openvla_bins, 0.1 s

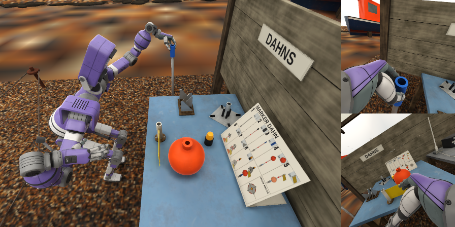R -333 135 741, 28 -26 92, 95 20 -23, 96, tips 15 -12 123, 21 106 124, 4 106 125, -13 107 122. L 12 -513 1308, 38 92 14, -85 40 -35, 27, tips 15 -26 124, 23 -68 125, 5 -67 125, -10 -43 56. Base. Camera 1658, -2 -71 -71

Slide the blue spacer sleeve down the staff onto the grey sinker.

128 128 128 128 128 128 255 128 128 128 128 128 128 128 128 128 128 128 128 128 139 139 128 128 128 31 128 128 128 128 128 128 128 128 128 128 128 128 128 128 128
